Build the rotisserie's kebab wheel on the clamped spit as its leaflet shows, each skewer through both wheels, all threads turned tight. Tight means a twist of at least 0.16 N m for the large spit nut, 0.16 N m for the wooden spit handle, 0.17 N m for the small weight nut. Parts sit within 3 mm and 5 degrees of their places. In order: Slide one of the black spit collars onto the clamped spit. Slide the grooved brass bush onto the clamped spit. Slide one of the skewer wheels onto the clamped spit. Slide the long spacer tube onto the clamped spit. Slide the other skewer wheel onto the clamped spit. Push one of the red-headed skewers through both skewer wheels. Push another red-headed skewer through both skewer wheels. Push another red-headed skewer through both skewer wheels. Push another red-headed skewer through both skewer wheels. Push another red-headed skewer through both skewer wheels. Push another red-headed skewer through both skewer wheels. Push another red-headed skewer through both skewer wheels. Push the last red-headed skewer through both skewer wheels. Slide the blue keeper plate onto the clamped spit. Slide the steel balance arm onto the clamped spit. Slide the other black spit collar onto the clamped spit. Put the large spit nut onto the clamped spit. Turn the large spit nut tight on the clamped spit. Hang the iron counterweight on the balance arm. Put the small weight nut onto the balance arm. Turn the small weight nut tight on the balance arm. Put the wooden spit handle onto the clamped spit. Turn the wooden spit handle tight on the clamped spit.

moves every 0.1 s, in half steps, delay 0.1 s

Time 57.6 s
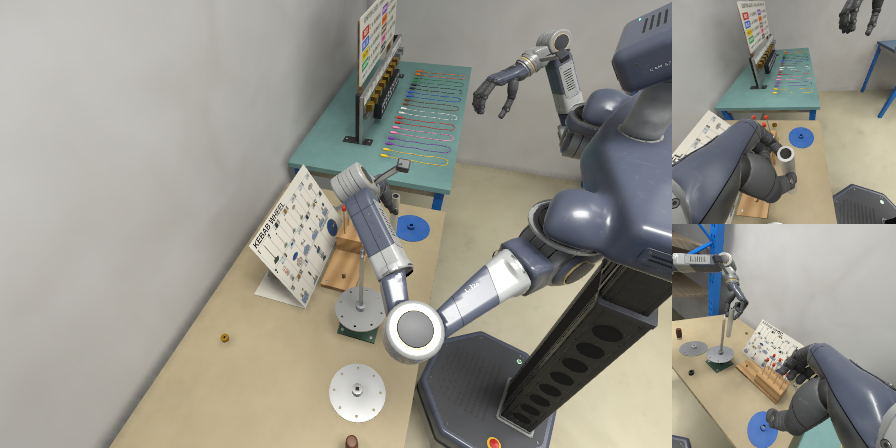C545 R610630490476591465403474499050t515514624i521580625m504579626r488580622l472582609e686656496 L530654418550587503506500400008t515469624i515437625m507455563r490458556l478458551e524635320

L452458457500490500500e507476478
L451458456500490500500
L454460461500492500500
L462466467500494500500
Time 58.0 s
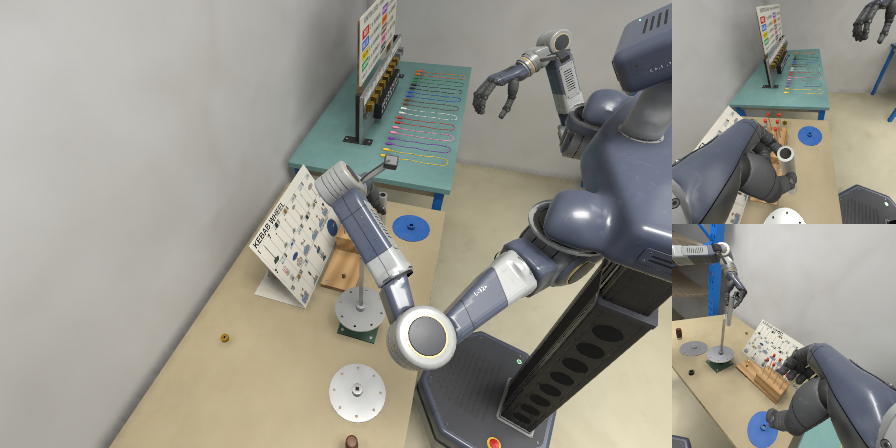C545 R610630490476591466403474499050t515514624i521580625m504579626r488580622l472582609e686656496 L520646410550587506513500401008t515469624i515437625m507455563r490458556l478458551e526631315

L470474473500494500500
L478480480500494500500
L485482483
L493490489
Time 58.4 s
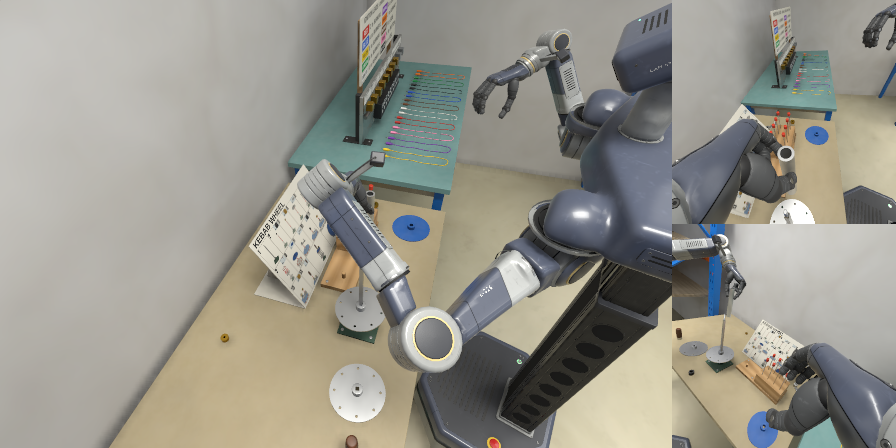C545 R610630490476591466403474499050t515514624i521580625m504579626r488580622l472582609e686656496 L512639404549587509518500402008t515469624i515437625m507455563r490458556l478458551e526628313

L498496496
Le500496500
hold
hold
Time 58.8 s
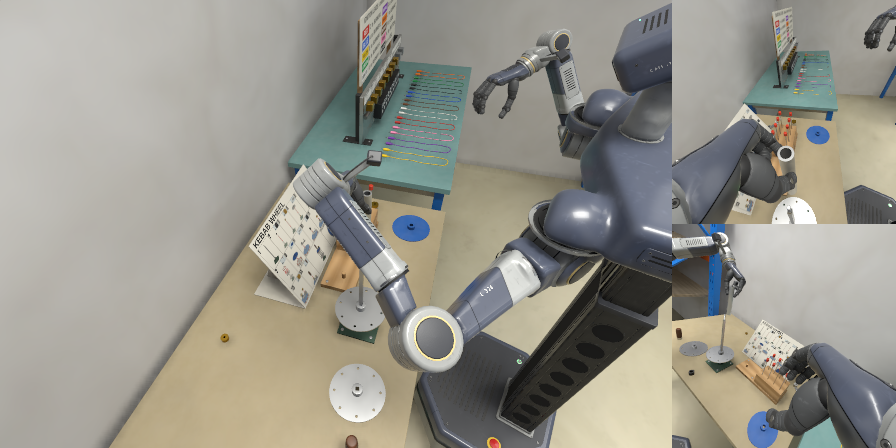C545 R610630490476591466403474499050t515514624i521580625m504579626r488580622l472582609e686656496 L511639403549587509518500402008t515469624i515437625m507455563r490458556l478458551e526627313

L495504483
L490508471
L488508470
L492506475
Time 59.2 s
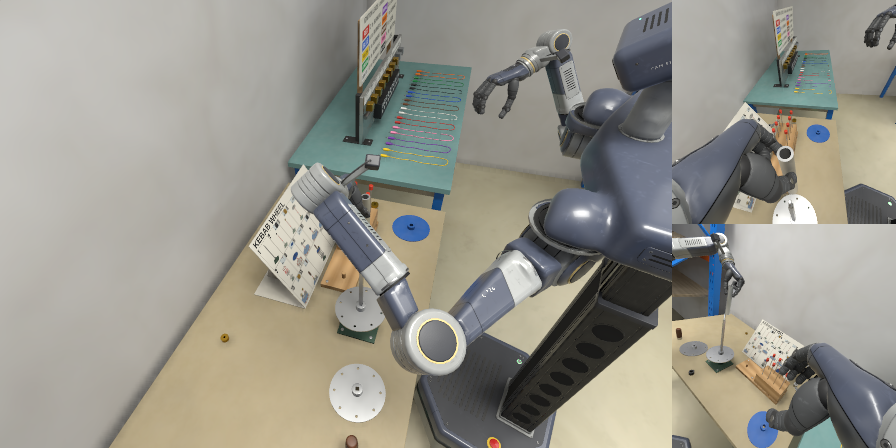C545 R610630490476591466403474499050t515514624i521580625m504579626r488580622l472582609e686656495 L509640399549587509518500402008t515469624i515437625m507455563r490458556l478458551e528629311

L496510486e505504494
L501516496e504506495
L503520500e504508495
L501524498
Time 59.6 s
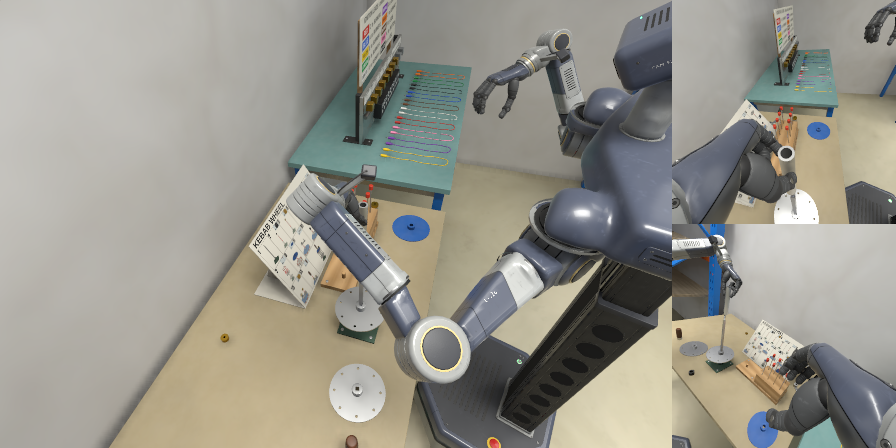C545 R610630490476591466403474499050t515514624i521580625m504579626r488580622l472582609e686656495 L508642397549587509518500402008t515469624i515437625m507455563r490458556l478458551e529630310

L501530498
L502538497
L501548496
L501558496e512530492
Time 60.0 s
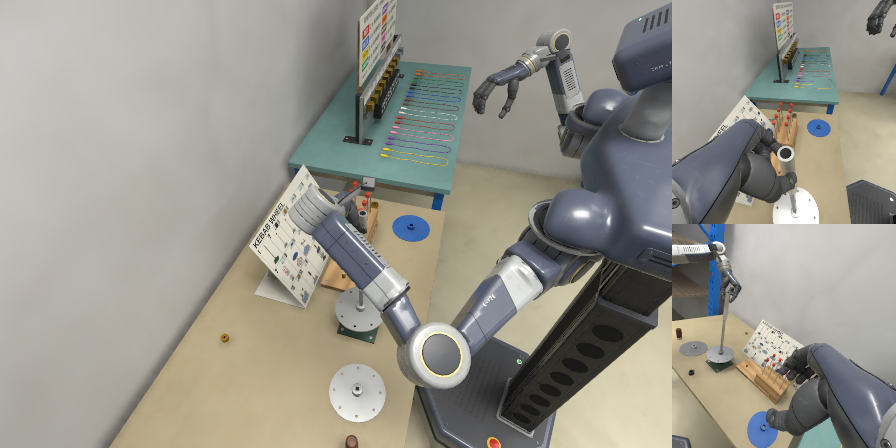C545 R610630490476591466403474499050t515514624i521580625m504579626r488580622l472582609e686656496 L508651397549586509518500402008t515469624i515437625m507455563r490458556l478458551e530636309

L502572497e513534493
L502582497e517546495
L501588496e517548498
L501588496e518546499
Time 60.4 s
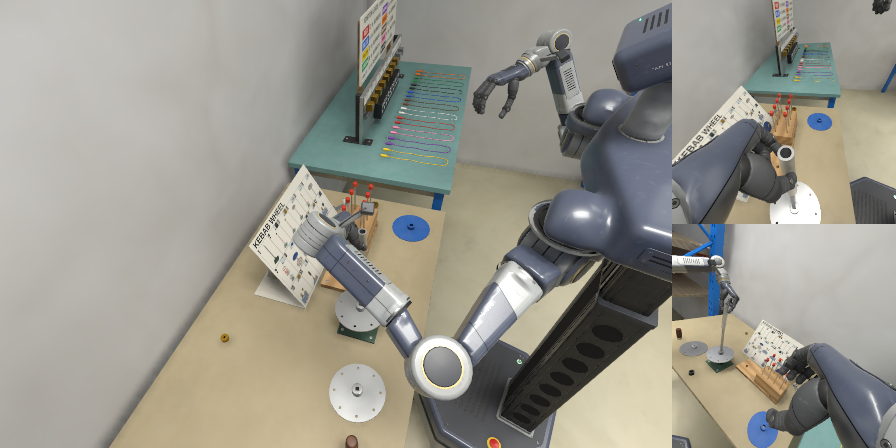C545 R610630490476591466403474499050t515514624i521580625m504579626r488580622l472582609e686656496 L508665396549586509518500402008t515469624i515437625m507455563r490458556l478458551e533642308

L501588498e517544504
L503588500e516542505
L501588498e516540505
L501584498e515538510
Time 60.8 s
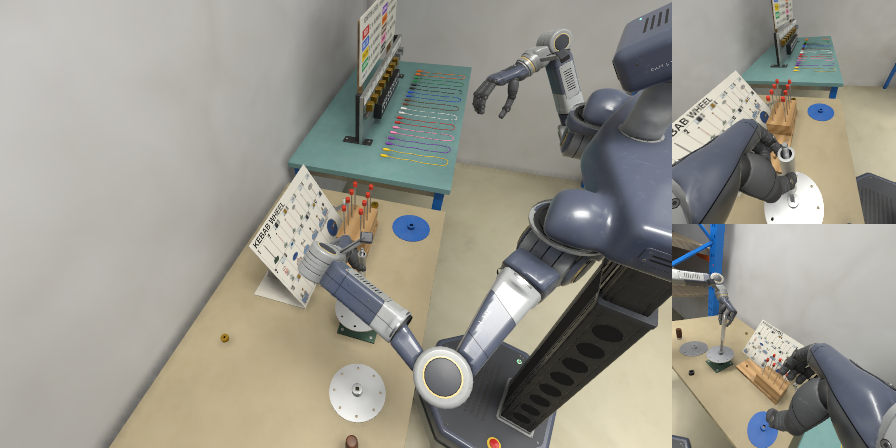C545 R610630490476591466403474499050t515514624i521580625m504579626r488580622l472582609e686656496 L508685396550586509518500402008t515469624i515437625m507455563r490458556l478458551e536652309

L501570498e514532508
L503554500e509524507
L501538498e506514505
L501524498
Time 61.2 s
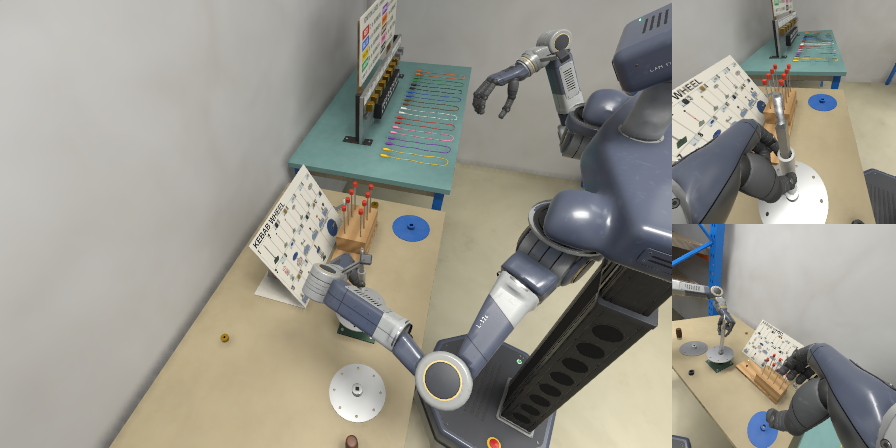C545 R610630490476591466403474499050t515514624i521580625m504579626r488580622l472582609e686656496 L508701396549586509518500402008t515469624i515437625m507455563r490458556l478458551e539659310

L501516498
L503510500
hold
L501502498
